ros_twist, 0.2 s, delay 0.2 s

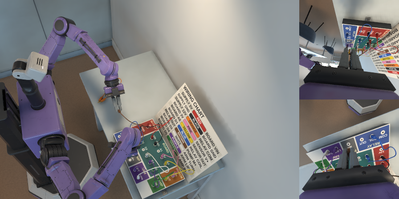R 410 -315 120, -1 2 -100, 4 100 2, 10. L 415 -90 194, 0 -71 -71, 100 1 0, 10. Base. Camera 256 -811 1454, 22 49 -84, 95 -32 6

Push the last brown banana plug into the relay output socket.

right_twist: {linear: {x: 0.000, y: 0.000, z: -0.007}, angular: {x: 0.00, y: 0.00, z: 0.00}}
right_gripper: {position: 0.000}
left_twist: {linear: {x: -0.004, y: 0.001, z: 0.002}, angular: {x: 0.00, y: 0.00, z: 0.00}}
left_gripper: {position: 0.000}
cmd_vel: {linear: {x: 0.000, y: 0.000}, angular: {z: 0.00}}
